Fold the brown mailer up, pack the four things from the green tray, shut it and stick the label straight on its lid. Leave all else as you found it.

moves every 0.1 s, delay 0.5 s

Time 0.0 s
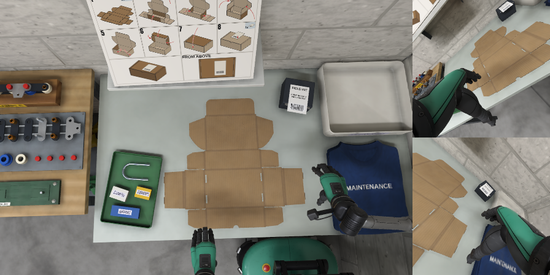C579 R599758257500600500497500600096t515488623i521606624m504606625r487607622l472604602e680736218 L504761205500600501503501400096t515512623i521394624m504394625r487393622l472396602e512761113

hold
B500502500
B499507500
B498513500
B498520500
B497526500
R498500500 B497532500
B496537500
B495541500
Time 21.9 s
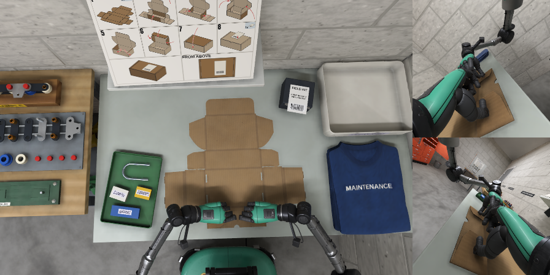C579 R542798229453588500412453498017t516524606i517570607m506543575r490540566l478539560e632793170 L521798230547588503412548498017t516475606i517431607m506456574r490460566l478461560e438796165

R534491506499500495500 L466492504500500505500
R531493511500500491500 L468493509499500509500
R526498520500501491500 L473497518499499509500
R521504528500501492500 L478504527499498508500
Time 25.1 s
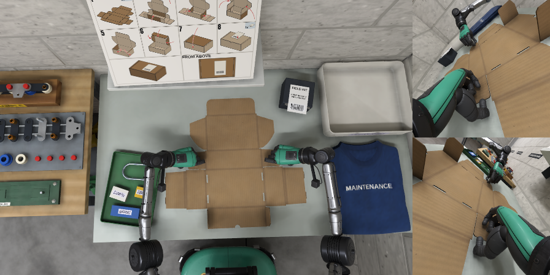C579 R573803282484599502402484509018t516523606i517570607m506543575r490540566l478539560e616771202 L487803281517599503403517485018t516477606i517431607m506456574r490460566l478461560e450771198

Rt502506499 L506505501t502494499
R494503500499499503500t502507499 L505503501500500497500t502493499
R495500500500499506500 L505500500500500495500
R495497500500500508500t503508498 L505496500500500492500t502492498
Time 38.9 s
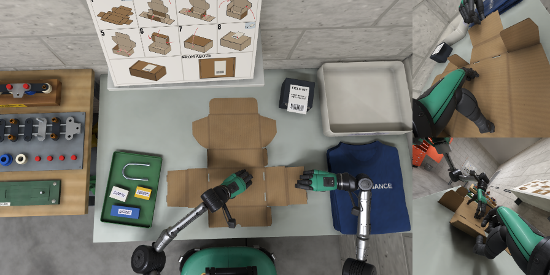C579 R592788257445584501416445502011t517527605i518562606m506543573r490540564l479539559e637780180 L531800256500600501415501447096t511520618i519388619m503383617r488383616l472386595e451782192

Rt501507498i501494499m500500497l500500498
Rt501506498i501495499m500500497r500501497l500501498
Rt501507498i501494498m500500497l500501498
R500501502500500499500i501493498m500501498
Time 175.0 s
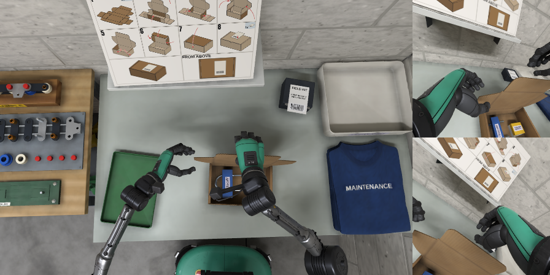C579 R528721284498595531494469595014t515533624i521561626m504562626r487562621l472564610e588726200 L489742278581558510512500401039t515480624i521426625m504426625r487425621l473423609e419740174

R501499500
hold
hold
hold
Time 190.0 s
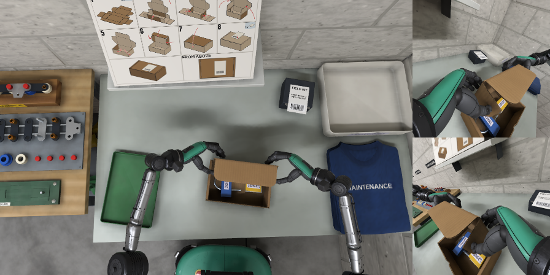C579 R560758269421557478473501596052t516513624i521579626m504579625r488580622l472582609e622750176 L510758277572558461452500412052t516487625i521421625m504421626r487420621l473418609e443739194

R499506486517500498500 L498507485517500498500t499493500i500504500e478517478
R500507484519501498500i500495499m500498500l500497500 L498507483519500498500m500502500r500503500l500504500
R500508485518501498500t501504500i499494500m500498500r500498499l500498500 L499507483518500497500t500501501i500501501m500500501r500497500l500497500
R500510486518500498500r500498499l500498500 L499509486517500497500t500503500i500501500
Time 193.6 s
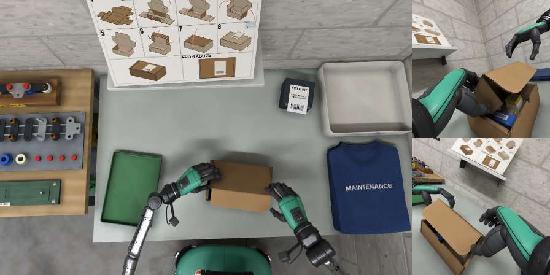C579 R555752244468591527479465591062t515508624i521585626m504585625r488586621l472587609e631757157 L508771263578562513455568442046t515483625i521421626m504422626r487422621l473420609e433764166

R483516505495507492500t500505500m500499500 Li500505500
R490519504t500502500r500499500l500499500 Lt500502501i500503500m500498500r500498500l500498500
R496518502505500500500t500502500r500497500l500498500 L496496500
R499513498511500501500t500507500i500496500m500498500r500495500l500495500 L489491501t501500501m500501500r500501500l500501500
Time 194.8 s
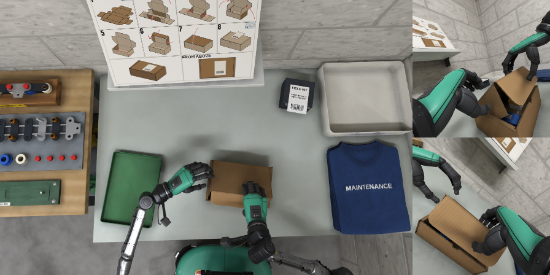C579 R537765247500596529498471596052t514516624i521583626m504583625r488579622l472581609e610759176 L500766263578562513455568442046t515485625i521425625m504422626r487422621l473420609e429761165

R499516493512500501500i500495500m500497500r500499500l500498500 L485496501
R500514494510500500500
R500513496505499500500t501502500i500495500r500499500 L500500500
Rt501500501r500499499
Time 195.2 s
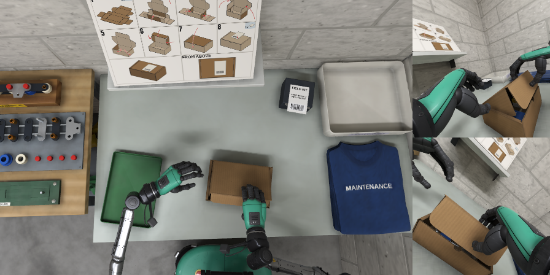C579 R537768246499589545498455589048t515517624i521580626m504580625r488576622l472578609e613762170 L491762263578562513456568442046t515484625i521423625m504423626r487422621l473420609e426759164

hold
Rt500502500i500491499
Rr500498500
L500500501
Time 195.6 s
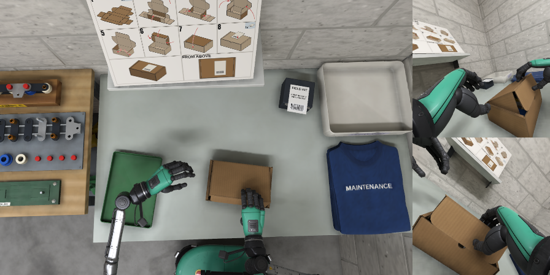C579 R537772244499580561499439580046t515521623i521583626m504582626r488579622l472576609e617764165 L485760263578562513456568442046t515484625i521423625m504423626r487422621l473420609e424757163

Rt500503500
Ri500490500 L499501502
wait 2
R499508499491500500500i500492500m501493499r500498500 L497497501499499507500t500498500i500501500m500502500r500502500l500501500
R497508499483500499500t500501500i500497500m500497500r500499500 L493494501499498514500t500496499r500503500l500503500e481479501
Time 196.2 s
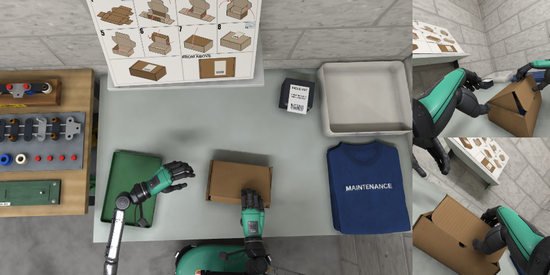C579 R537772244498578562498438578049t515520624i521584625m503584626r487581622l472575609e617764164 L485760263578562513456568442046t515484625i521423625m504423626r487422621l473420609e424757163

R496508498480499499500t500499500i500501500m500500501r500501500 L491493500499498517500t500490498i500505499m500503499
R496509498479499499500i500499500m500499500 L491494500499498517500t500498500i500501500m500501500
R496511497479499500500t500498500i501499500m501499500l500502500 L492494501498498517500t500494500i500503500m500502500
R496514496479499500500t500497500i501498500m501498500r501500500l500503500 L492495502498498517500t500504501i500499501m500500501
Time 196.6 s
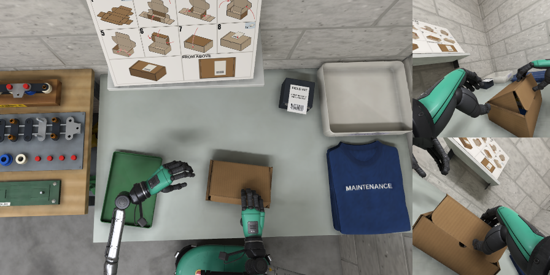C579 R537772244499579561498439579049t515521624i521585626m503584626r487581622l472575609e617764164 L484760263577563512455567441046t515484625i521423625m504423626r487422621l473420609e425757163

R496517494479499499500t500495500i501499501m501498501r501501500l500505500 L491495502499497517500
R496520494478498499500t500496500e490498509 L491495501499497516500
R496526493475498499500m501492501l500502500e490498508 L491495502498498516500
R496533493474498499500i502491502m502488502r502494501e489501505 L491496503498498517500m500500499
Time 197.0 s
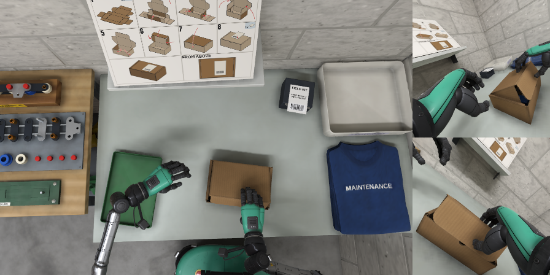C579 R536771243500591541499459591054t515521624i520589625m503589626r487584622l472575609e613763169 L480757262559580514441553439037t515478624i521426625m504425625r488425622l473422609e417748164

R496539494479498499500i503488502m502483502r502491501 L491496504499498517500
R499502504500500500500t500492501i503487503m503482503r503491501l500506500 L501504505500501496500
Rt500491500i502493501m502486500r501496500l500510500
Rt500492500i500502500r500502500
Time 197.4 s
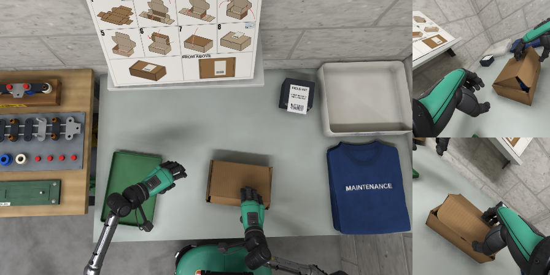C579 R536770241500598521500479598066t515516624i519597624m502598625r486591621l472580609e609762174 L476755262536592514433536435040t515480624i521425626m504425626r488425622l473423609e413739166

Ri499502499m501498499
Rt500498500i499500499m501499500r499502500 L501499498
R501500501t500501500m500497499r499499500l500498500
R501497505500498500500t500502500i500501500m499500500r500499500
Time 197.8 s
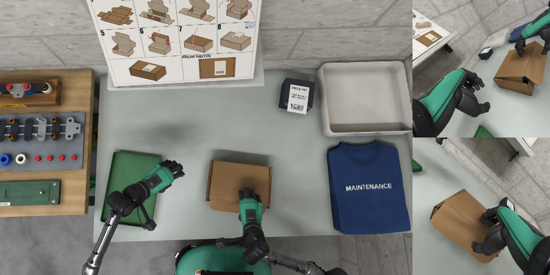C579 R535771242500598518500482598059t515512625i522588626m504586627r488586622l472584609e607762175 L474756263529595512431530434040t515481625i521425626m504426625r488425621l473423609e412736168

R501493508500497500500t500508500i500498501m499498500r500497500l500498500
R501489509497498500500t500509500i500497500m499498500r500494500l500497499
R501487509i500496500r500496500l499500499
R501491508502500501500t500507500i500496500m500496500
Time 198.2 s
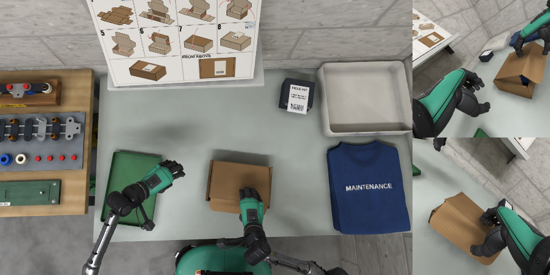C579 R536770241500599515500485599065t515507624i521589625m505585626r488588622l472589609e606761176 L475755263531594513431531435040t515481625i521425626m504426625r488425621l473423609e412737167

R500497505509500501500t500507499i500495500m500495500r500497500l499499499
R501502503514501500500t500505500i500496500r500494500l500495500
R501504502515501500500t500505499i500496499m500496499r500493500l500493500
R500504502512500501500t501505500i500496500m500496500r500494500l500494500
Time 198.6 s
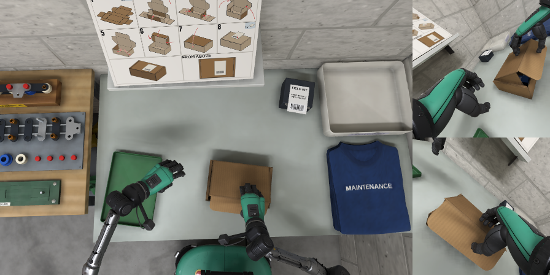C579 R536767245500599513497487599055t515514624i521586626m504582625r487583622l473583611e606759178 L475755263531594513431531435040t515481625i521425626m504426625r488425621l473423609e412737167

R500503502509500500500t501506500r500496500l500496500
R500503501508500500500t501505499i500497500m500497500r500497500l500497500
R499503501507500501500t500498500i500497500m500502500r500502500l500502500
R500502501504500500500t500496500m500502500
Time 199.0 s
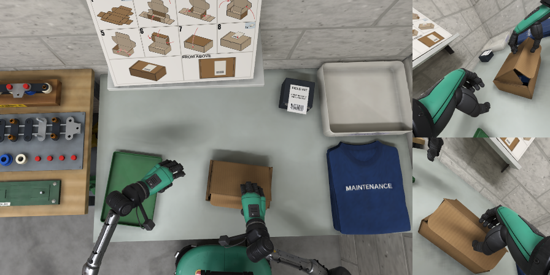C579 R536765247499596527498473596046t515518624i521581626m504577625r487578622l472580609e608759177 L475755263531594513431531435040t515481625i521425626m504426625r488425621l473423609e412737167

Rt500495501
hold
Rt500498500
Rt500499500
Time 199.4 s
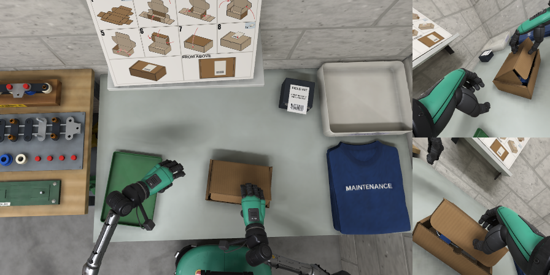C579 R536766248499592540498460592038t515522624i521577625m504573625r487573622l472575609e611761173 L475755263531594513431531435040t515481625i521425626m504426625r488425621l473423609e412737167

hold
Rt500501500
Rt500501500r500499500l500499500
R500502502501500500500t500506500i500498500m500499500r500494500l500494500
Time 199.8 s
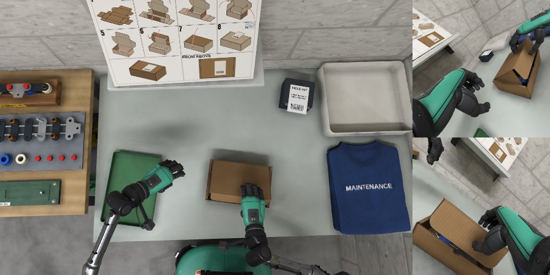C579 R536767248499591542498458591044t515517625i521575625m504575625r487576622l472578609e611762172 L474755263531594513431531435040t515481625i521425626m504426625r488425621l473423609e412737167

R500503504502500500500t500508499i500496500m500498500
R500505503504500500500
R500505501505500501500t500501500i500501500m500500501r500503500l500504500
R500504499t501500500m500501500
R500503500501500500500
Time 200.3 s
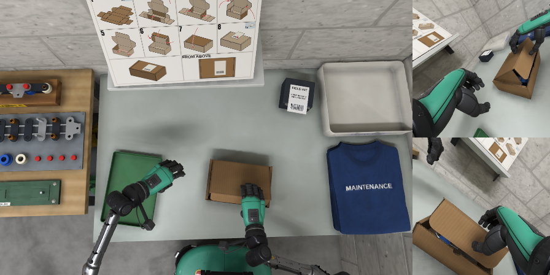C579 R536767248499591542498458591045t515516624i521575625m504575625r487576622l472578609e611762172 L474755263531594513431531435040t515481625i521425626m504426625r488425621l473423609e412737167

hold
Ri501500500
R500501500501500500500
R500505498504500500500t501501501e504500496
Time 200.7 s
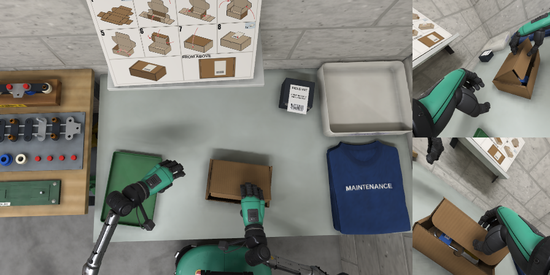C579 R536768249498589547498453588039t514520624i521573625m504574625r487571622l472573609e612762171 L475755263531594513431531435040t515481625i521425626m504426625r488425621l473423609e412737167

R500510496508500500500e507502490
R499513495511500500500e506505486
R499514495512500501500i499499500e505507486
R499510497508500501500
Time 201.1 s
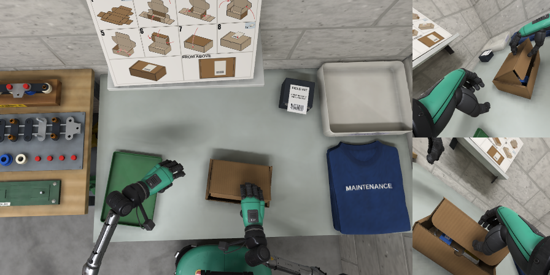C579 R536768249499588547498453588041t515519624i521575625m504575625r487575622l472577609e612763170 L474755263531594513431531435040t515481625i521425626m504426625r488425621l473423609e412737167

hold
R500501500t500502499
hold
Rt500501499i500500499m500501500r500502500l500501500
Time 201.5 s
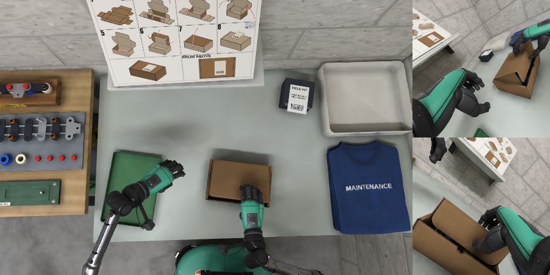C579 R536771248499583556498444583042t515518625i522575625m504575625r487575622l472577609e614764167 L475755263531594513431531435040t515481625i521425626m504426625r488425621l473423609e413737167

R500501500496500500500t501495500i500506500m500507500r500507500l500507500
R500501498490500499500t501494500i500507500m500508500
R500500497487500499500t500493500i500506500
R500500497487500500500i500503500m500501500
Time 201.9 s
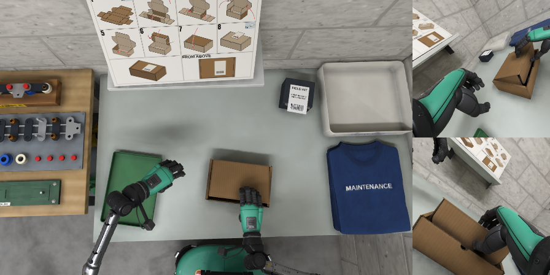C579 R536774247498579562498438579042t515518625i521575626m504575625r487575622l472577609e615765164 L475755263531594513431531435040t515481625i521425626m504426625r488425621l473423609e412737167

R500500497487500500500t499499500
R500501496486500499500t500498500i500502500m500501500r500503500l500502500
R499502496485500499500t500498500i500502500l500503500
R499502495485500500500r500503500
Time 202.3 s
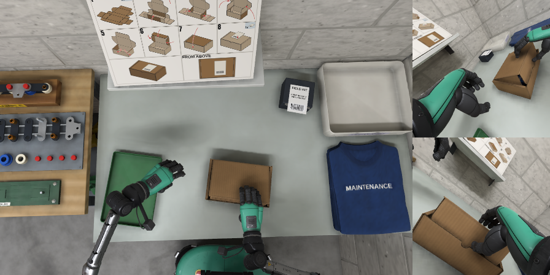C579 R536774246499584554498446584053t516514624i521582625m504582625r487581622l472583610e615765165 L475755263531594513431531435040t515481625i521425626m504426625r488425621l473423609e412737167

R499503495484500500500e493495511
R500503495484500499500i500499500
R500506495483500499500i500498500
R499510495482499500500m501496500
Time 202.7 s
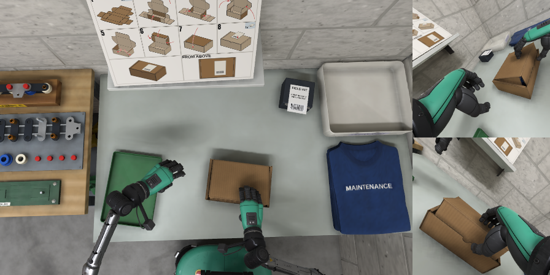C579 R536775244499593536498464593060t515511624i521585625m504585625r487583622l472585609e612764169 L475755263531594513431531435040t515481625i521425626m504426625r488425621l473423609e412737167

R499511497488500500500
R500510498495500500500
R500507499m500497500
hold
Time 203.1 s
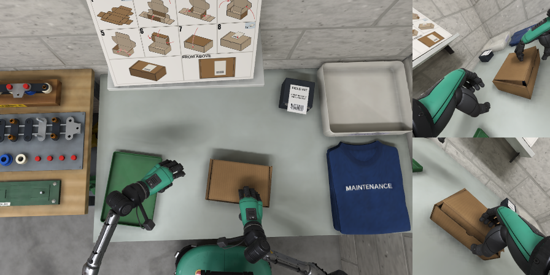C579 R536776241500599513498487599062t515509624i521586625m504587625r487585622l472587609e608762173 L474755263531594513431531435040t515481625i521425626m504426625r488425621l473423609e412737167

hold
hold
R502491502 L507503503500507502500t500495500i500505500m500504500r500504500l500504500
R506479506500500500500t500503500i500497500m500496500r500497500l501498500 L514506506501515505500r500505500
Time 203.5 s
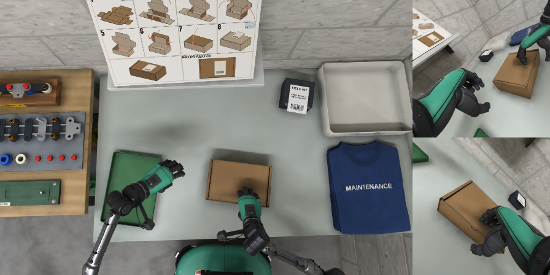C579 R535780239499600499497501600060t515509624i521584625m505584625r487585622l472587609e605762175 L474755263531594513431531435040t515481625i521425626m504426625r488425621l473423609e412737167

R511476517506501500500t500509500i500491500m500493500r500492500l501492500 L518507508501518506500m500504500l500504500
R516483526513502499500t500512500i500488500m500489500r500488500l500489500 L518507508501518506500t500494499i500504499m500501500l500503500
R519489533516502499500t500511500i500488500m500488500r500488500l500490500 L518506507501518505500t500499500i500501500m500501500
R521492538516502500500t500510500i500490500m500490500l500490500 L517506506501517505500
R523494541516502500500t500508500i500495500m500495500r500494500l500497500e514494498 L517507506501517506500t500502500
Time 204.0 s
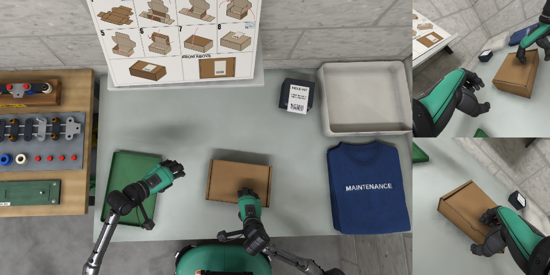C579 R535779239500600499497501600060t515509624i521584625m504583625r487585622l472587609e605762175 L475756263530595512428530438039t515480625i521426626m504426625r488426622l473423609e414737169

R523495541516502500500t500503500i500497500m500497500r500496500l500496500e513494498 L517507507502518506500
R523497541517502500500t500499500m499500500l500497500e509496497 L517507507502518505500t500501500
R523499542517502499500t500503499i500496500m500498500e506499497 L516506506501516505500
R524504542517502499500t500502500i500499500m499500500e503501497 L510504504500510503500
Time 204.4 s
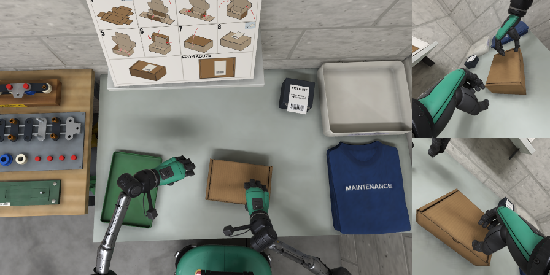C579 R542771251501599514499486599038t515520624i521573625m504572625r487573622l472576610e608759177 L483759266524597505412524460028t515474624i521432625m504430625r488430621l473428609e424739180

R523508542518503500500t500504500i500499500m500499500e499503497
R523511542518503500500t500500501i500501500m500501500
R523512543518502500500
R524513543519502500500
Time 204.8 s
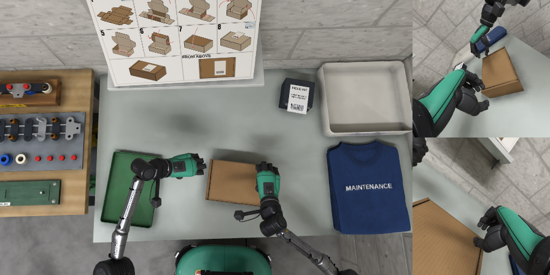C579 R552769269502593537502463593026t515526624i521567625m504567625r487567622l473570610e613757176 L490762269517599502402517486030t515475624i521431626m504430625r488430621l473428609e435736191

R522513540517502499500
R513510524510501499500
R503504508504500500500
hold
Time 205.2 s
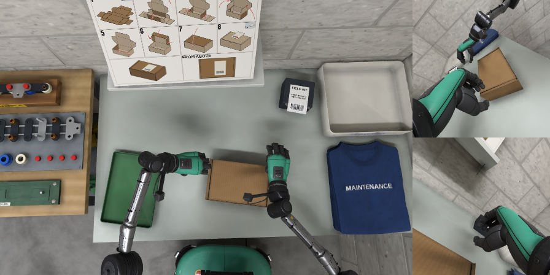C579 R562771289505581559505441581023t515528624i521565625m504566625r487567622l473569610e613757175 L493764270514599500401514495030t515476624i521431626m504430625r488430621l473428609e440734194

hold
hold
hold
L499500499 B501500499
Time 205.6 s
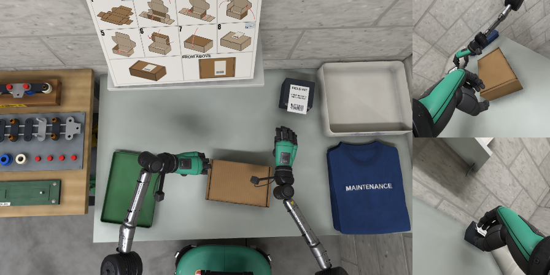C579 R571776305507566574506425566024t515527625i521566625m504567625r487567622l473569610e605760177 L492764270514599500401514494030t515476624i521431626m504430625r488430621l473428609e440735194

L496500496500499501500 B503499497
L493499492 B506499495
R501500500 L491500490500499500500 B508498493
L488501488500498499500 B511498491
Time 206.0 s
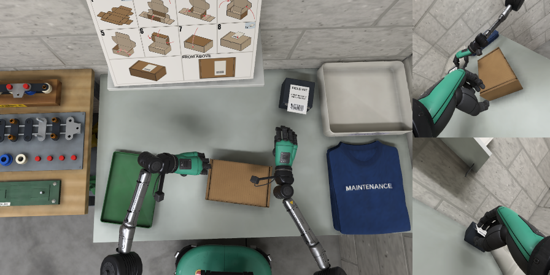C579 R571776305507566575506425565024t515527625i521566625m504567625r487567622l473569610e605760177 L492764270514599500401514494030t515476624i521431626m504430625r488430621l473428609e440735194

L485500485500497500500 B512497489
L484500484500497500500 B514497488
L484500483500498500500 B514497488
L485500483499498500500 B514497488
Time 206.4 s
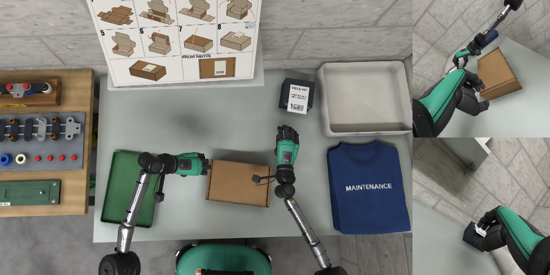C579 R573776306507566575507424565024t515527625i521566625m504567625r487567622l473569610e605760178 L492763270513599501401514494030t515476624i521431626m504430625r488430621l473428609e438735194

L485500484499498500500 B512497488
L487499486500498500500 B511498490
L490499489 B509498492
L492500492500499500500 B507498494
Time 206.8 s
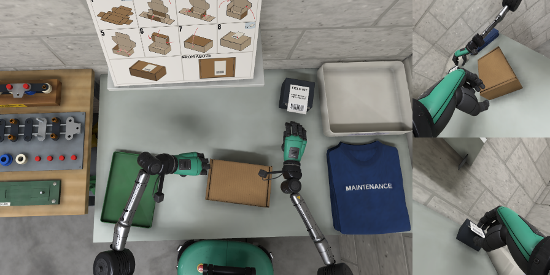C579 R581776310510566575509425565024t515527625i521566625m504567625r487567622l473569610e609760180 L492764270514599501401514494030t515476624i521431626m504430625r488430621l473428609e433738196

L496500495
hold
hold
hold
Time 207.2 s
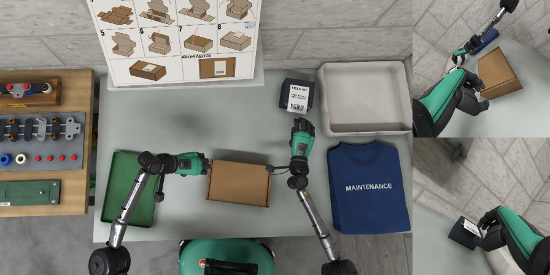C579 R589776314512566574511425565024t515527625i521566625m504567625r487567622l473569610e612760183 L492763270514599501401514494030t515476624i521431626m504430625r488430621l473428609e429738198

hold
hold
hold
hold
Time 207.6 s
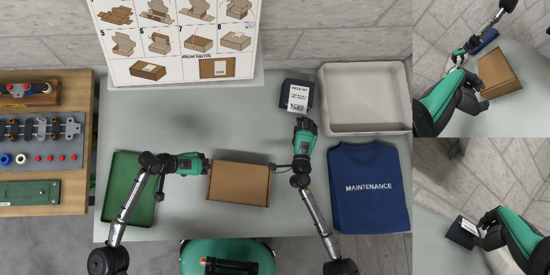C579 R591776315513566574511425565024t515527625i521566625m504567625r487567622l473569610e613760184 L492764270514599501401514494030t515476624i521431626m504430625r488430621l473428609e428738198

hold
R502506509501500500500
R503513519
R503516522501501500500
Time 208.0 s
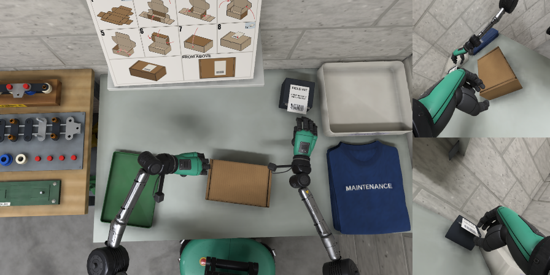C579 R590776314513566574511425565024t515527625i521566625m504567625r487567622l473569610e613760184 L492764270514599501401514494030t515476624i521431626m504430625r488430621l473428609e428738198

R503514523
R504511525501500500500
R504506525
R503502519
R502500511
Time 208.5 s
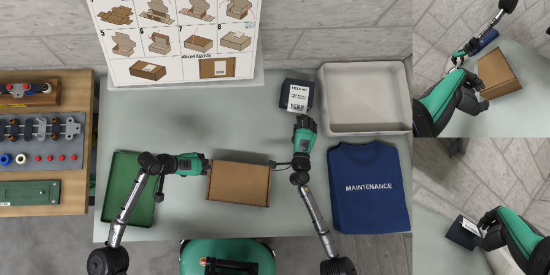C579 R591779318513565575511424564024t515527625i521566625m504567625r487567622l473569610e609759186 L492764270514599501401514494030t515476624i521431626m504430625r488430621l473428609e428738198

R501499504
R501499501
hold
Rt500505499i500497500m500498500r500496500l500497500
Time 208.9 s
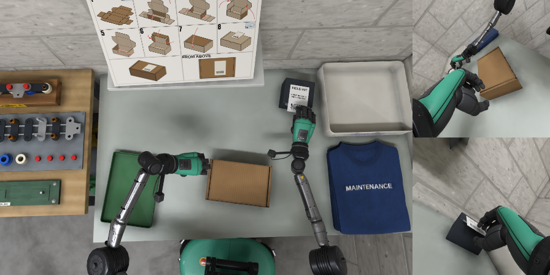C579 R593784329513564576512423563024t515527625i521566625m504567625r487567622l473569610e599752196 L492764270514599501401514494030t515476624i521431626m504430625r488430621l473428609e428738198

Rt500507499i500495500m500495500r500494500l500494500
Rr500494500
Rt500504500i500495500m500495500r500494500l500494499
Rt500503500i500495500m500495500r500494500l500494499
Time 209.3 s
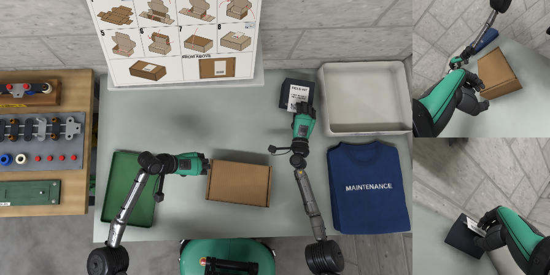C579 R593783332513564576512423563024t515527625i521566625m504567625r487567622l473569610e595747200 L492764270514599501401514494030t515476624i521431626m504430625r488430621l473428609e428738198

Rt500503500i500495500m500495500r500494500l500494500
Rt500503500i500495500m500495500r500494499
Rt500504500i500499500m500499500r500495499l500495500
hold
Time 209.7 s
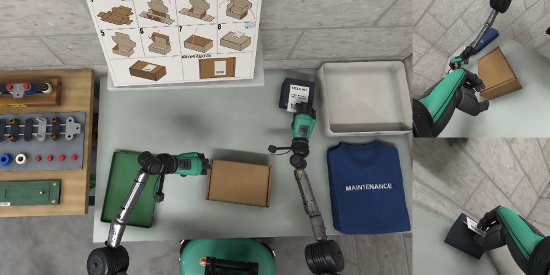C579 R593784332514564576512423563015t515533624i521562625m504563625r487562622l473564610e595747200 L492764270514599501401514494030t515476624i521431626m504430625r488430621l473428609e428738198

Rt500504499i500496499m500498499r500499500l500497500
Rt501507497i500494498m500497499r501498499
Ri500494498
Rt501506498i500494498m500496499r501497499l500498500
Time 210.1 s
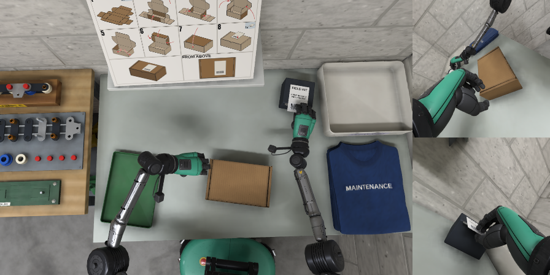C579 R593783332514564576512423563008t515535624i521557626m504558626r487555622l472557609e595747200 L492764270514599501401514494030t515476624i521431626m504430625r488430621l473428609e428738198

Rt500504499
Rt500505499i499493498l500499500
Rt500506499
R499502497t501508498i499493498m500496498
